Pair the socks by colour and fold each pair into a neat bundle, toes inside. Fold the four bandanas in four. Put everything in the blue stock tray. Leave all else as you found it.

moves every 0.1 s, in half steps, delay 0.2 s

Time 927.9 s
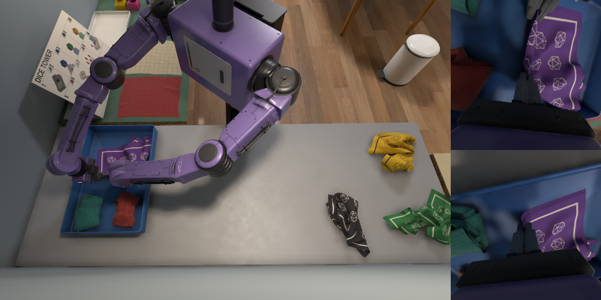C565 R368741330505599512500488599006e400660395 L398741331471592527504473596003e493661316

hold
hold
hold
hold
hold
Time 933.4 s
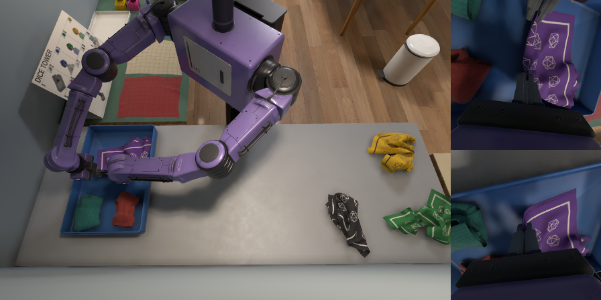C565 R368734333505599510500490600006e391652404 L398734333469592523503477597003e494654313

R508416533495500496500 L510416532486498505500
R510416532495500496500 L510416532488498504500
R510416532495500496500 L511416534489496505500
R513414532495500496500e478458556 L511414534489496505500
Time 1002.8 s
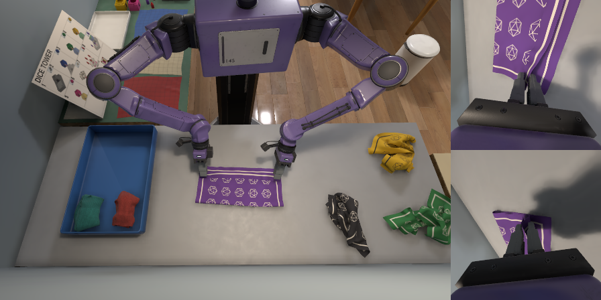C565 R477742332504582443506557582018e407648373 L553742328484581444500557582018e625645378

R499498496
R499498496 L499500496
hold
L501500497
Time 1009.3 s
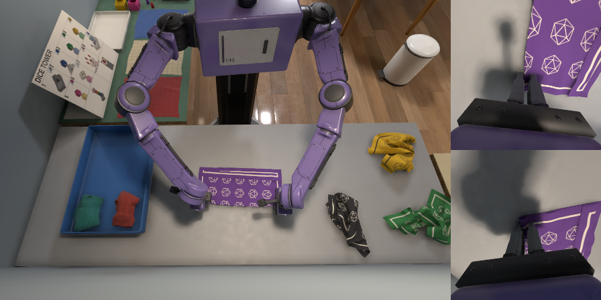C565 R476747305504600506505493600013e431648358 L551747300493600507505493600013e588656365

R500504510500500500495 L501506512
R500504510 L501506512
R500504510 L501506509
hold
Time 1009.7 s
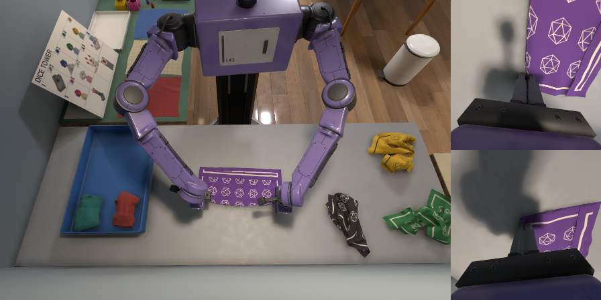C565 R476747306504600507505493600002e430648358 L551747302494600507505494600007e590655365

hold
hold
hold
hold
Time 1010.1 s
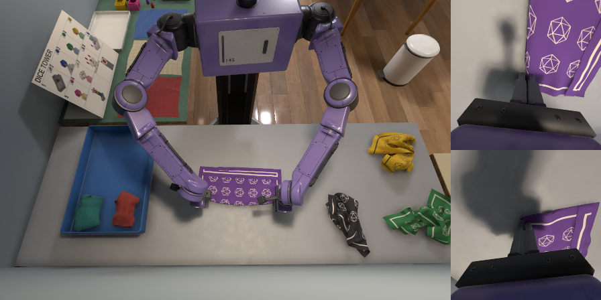C565 R476747307504600506505493600002e430647358 L551747303494600507505494600007e591655365

R500492507497500499500 L501494509499500503500
R501478512496500498500 L502480513496500505500
R501456519491500497500 L502458523493500507500
R502438528489500495500e454458522 L503438529491500511495
R501426536489500495500e449454528 L503424539491500511500
R502420542e448454534 L502420545494500512500
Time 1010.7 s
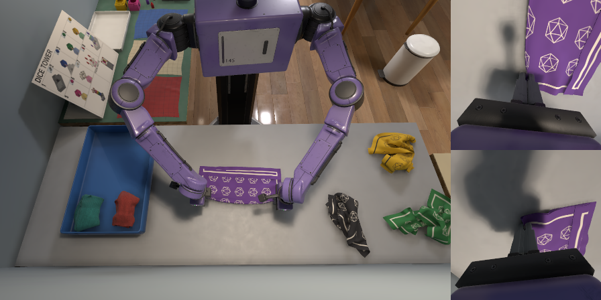C565 R476743308505600503505496600002e425642361 L551743305491600504506496600005e599649366

R501420548497500495500e452452536 L503418549497498509500
R504420551e455458536 L502418552501498509500
R503420557501500494500e457456540 L503418557503500508500
R503422561e458460541 L502420559503500508500
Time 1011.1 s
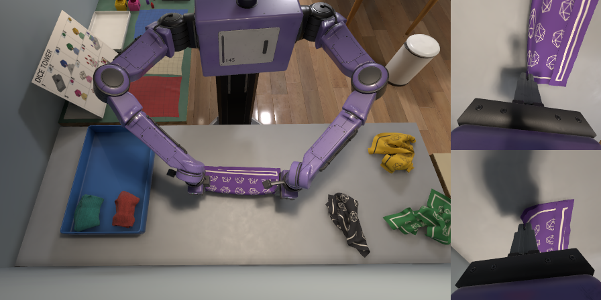C565 R477730315508600499505501600002e417635366 L552730312485599500505501600002e611640370

R503424564502500496500e461462542 L502424562502500506500
R503426564e462470541 L503426564502500506500
R504428565 L503428568502500506500
R503432568 L503430568
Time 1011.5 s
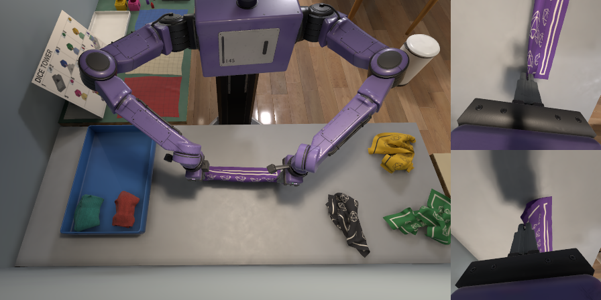C565 R477717325510599499505501600002e410629373 L552717321481598500505501600002e620632376

R503434571 L504434573501500504500
R502438574 L504436573501500504500
R502442574 L504442573
R502448569 L503448568502500503500
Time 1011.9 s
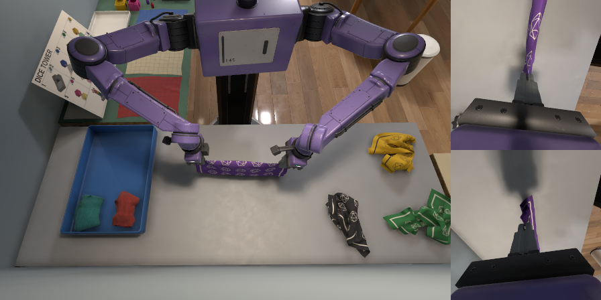C565 R478706336511599499505501600002e404624380 L552706332478598500505501600002e627627384

R502458559 L504458558
R503468547 L503468547
R501480529 L503480529
hold
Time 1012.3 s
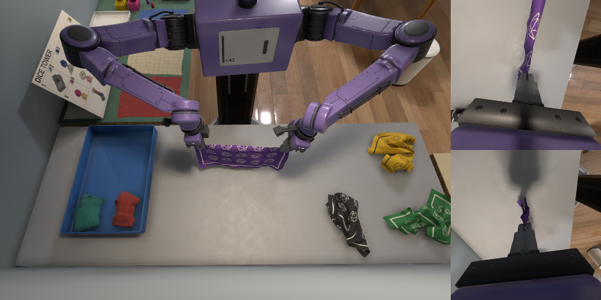C565 R478698347511599499505501600002e401622386 L553698343476597501505501600002e633624390

L501496504
hold
R500500500
hold
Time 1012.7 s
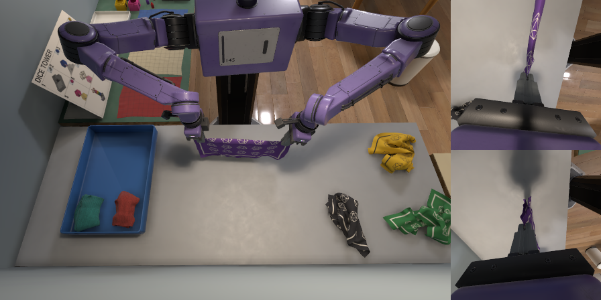C565 R478696349510599500505500600002e400621387 L553696346476597501505500600002e634623392

R501500502
hold
hold
hold
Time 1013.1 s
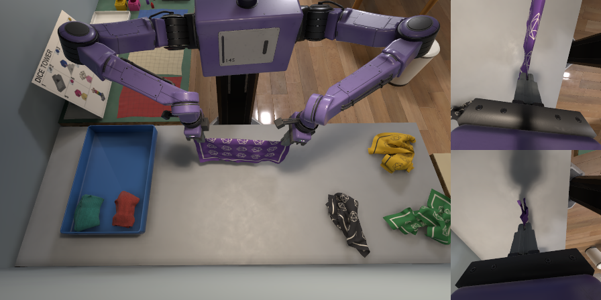C565 R478696349510599500505500600002e400621387 L553696346476597501505500600002e633623392

hold
hold
hold
hold
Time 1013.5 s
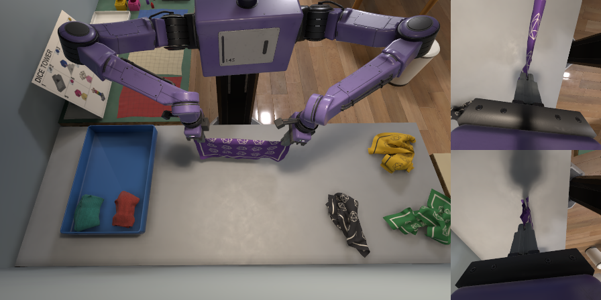C565 R479696349510599500505500600002e400621387 L553696346476597501505500600002e633623392

hold
hold
hold
hold
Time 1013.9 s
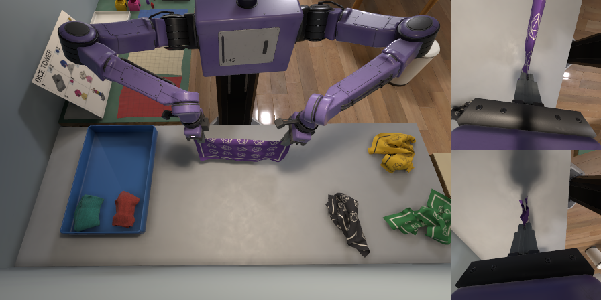C565 R479696349510599500505500600002e400621387 L553696346476597501505500600002e633623392

hold
hold
hold
hold
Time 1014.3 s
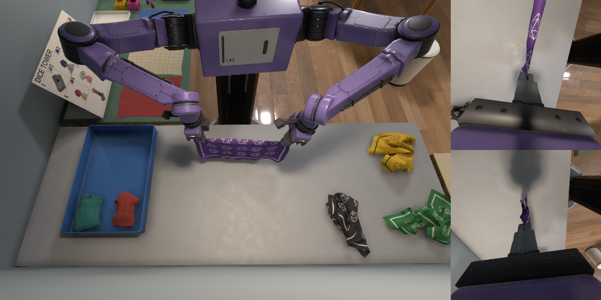C565 R479696349510599500505500600002e400621387 L553696346476597501505500600002e633623392

hold
hold
hold
hold
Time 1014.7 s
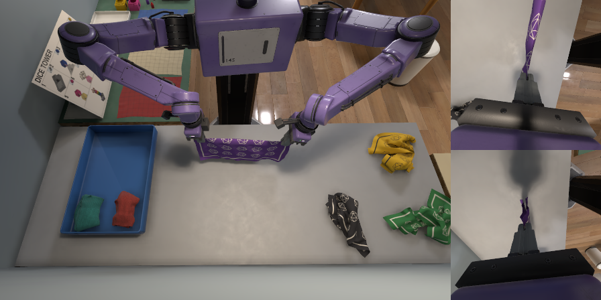C565 R479696349510599500505500600002e400621387 L553696346476597501505500600002e634623392

hold
hold
hold
R499500503 L499500503501500502500
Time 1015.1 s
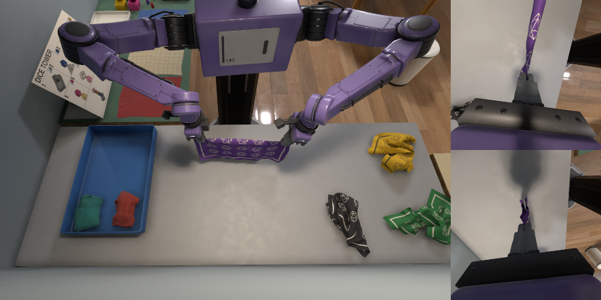C565 R479696349510599500505500600002e400621387 L553696346476597501505500600002e634623392

R500504517506500501500e497508499 L503504518504502499500
R501508533511500502500 L502508535510502498500
R501516550519498504500 L504516551518502495500
R502522555522498504500 L504522555523502494500
R501534540522498504500 L503534539521502492500
R501546516517500503500 L501546516517502493500
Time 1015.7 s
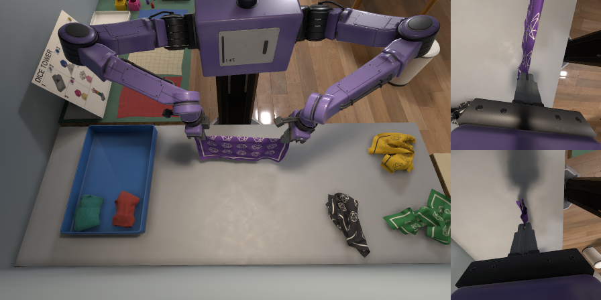C565 R479698355509599506505494600002e400622386 L554697351478597507506494600002e634624392

R500558486511500502500 L500558486512502492500
R498566465507500500500 L499566467507502493500
R498566455504500499500 L498566455505502494500
R496562452504500499500e518530466 L499562452
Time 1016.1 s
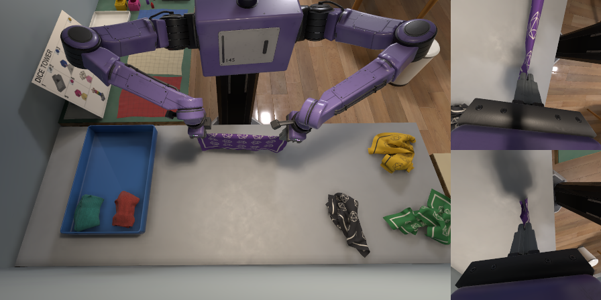C565 R479705357507599515504484599002e404623381 L554705354482597517507484598002e630626386

R496556449e520530466 L498556448503500498500
R497552446503500501500 L497554446502500496500
R497550443503500501500 L497552443502500496500
R498550441503500501500 L498550441502500496500
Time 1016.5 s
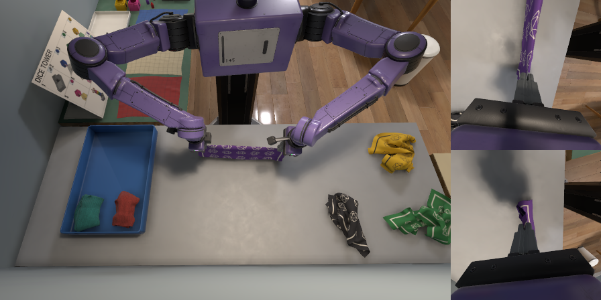C565 R478715349507598518504481598002e407628375 L554715346484597520507481598002e624630380

R498548438 L497548439
R498546438501500502500 L497546439501500497500
R497544436 L497546439
R497544436 L497544436499500496500
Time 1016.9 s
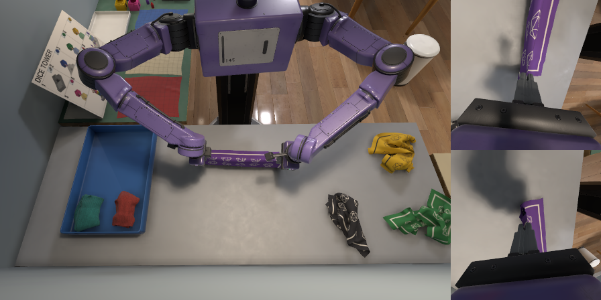C565 R478724340507598520504479598002e413631370 L553723336486597522506479598002e617636374

R497544436499500503500 L497544436
R497544436e537532472 L496542435499500496500
R497542436e537540472 L497542436
R496540435498500501500 L498540433498502497500
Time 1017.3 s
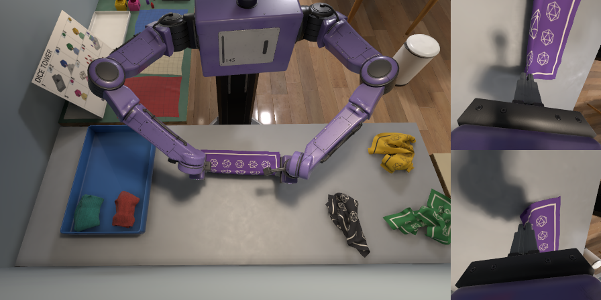C565 R477731329506598521504479598002e420636364 L552731326488597522506479597002e608641369

R498538433 L498540433498502497500
R497538432 L497538432497500495500
R496536435496500501500 L496536435495500496500
R496532437494500502500 L496532437493500497500
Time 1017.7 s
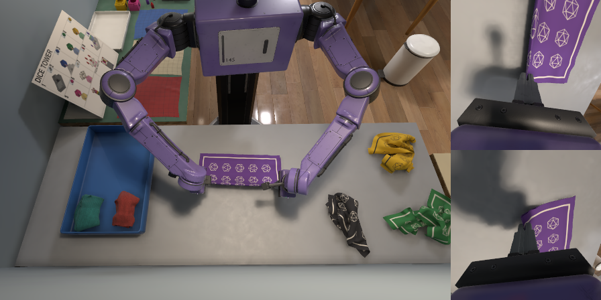C565 R477738319505598521505479598002e426642360 L552738315490597522507479597002e597648366

R498526448493500500500 L498526448493500497500
R499518460493500500500 L498520458493500497500
R499510474 L499512474
hold
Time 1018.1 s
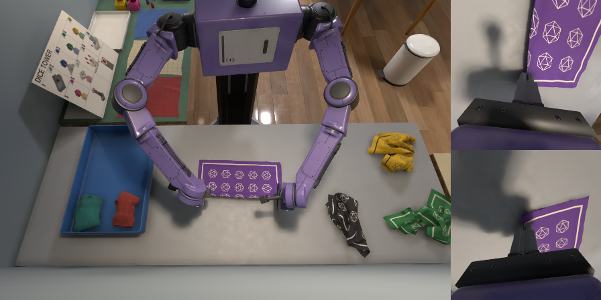C565 R476743309505598519505481598002e432647357 L551743305492598520506481598002e587655364

hold
hold
hold
hold
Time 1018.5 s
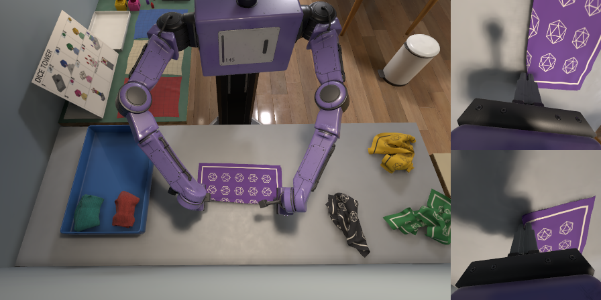C565 R476744306505598517505483598002e433647357 L551744303492598518506483598002e584657365

R500500500500500500510 L502498499500500500510
R501500497500500500515 L501498497500500500515
hold
R501500497500500500509 L499500498500500500509
L501500497
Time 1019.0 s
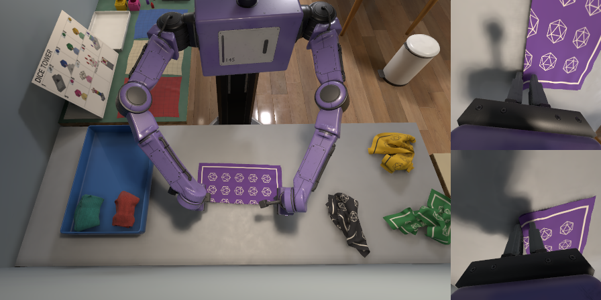C565 R476744306505598517505483598017e433648357 L551744302492598518506483598017e584657365

R499500498 L501500497
hold
hold
hold
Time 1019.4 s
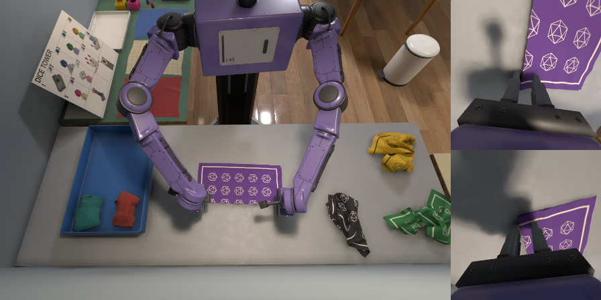C565 R476744306505598517505483598026e433648357 L551744302492598518506483598026e583657365

R499484496497498499503 L499484496496498501503
R502466492493496500509 L500466493491496501509
R500448486488492501500 L500448490486490500500
R501440487488488501506 L500440493483486500506
R503444486487480499500e478472510 L497444502484480499500
